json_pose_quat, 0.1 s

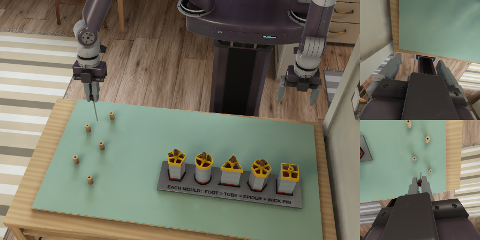R 412 -483 1053, 23 -1 -97, 3 -100 1, 12. L 311 174 1039, 0 0 -100, 0 -100 0, 94. Base. Camera 1284 -67 2018, -64 -9 -76, -14 99 0
{"right": {"position": [0.412, -0.483, 1.053], "rotation": [0.005, 0.993, 0.017, 0.116], "gripper": 0.012}, "left": {"position": [0.311, 0.174, 1.039], "rotation": [0.000, 1.000, 0.000, 0.000], "gripper": 0.094}, "base": [0.000, 0.000, 0.000]}

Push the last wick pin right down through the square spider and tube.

{"right": {"position": [0.423, -0.429, 1.066], "rotation": [-0.003, 0.993, 0.038, 0.115], "gripper": 0.000}, "left": {"position": [0.312, 0.174, 1.039], "rotation": [0.001, 1.000, 0.000, 0.000]}}
